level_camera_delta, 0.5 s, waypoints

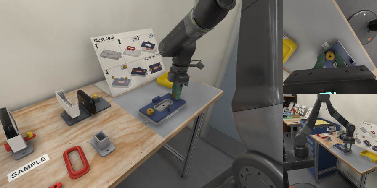R 168 392 625, 0 100 0, 17 0 -99, 34. Base. Camera 440, 1 53 85, 100 -2 0

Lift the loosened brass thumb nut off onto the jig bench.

R500499500499490500466 B500500500
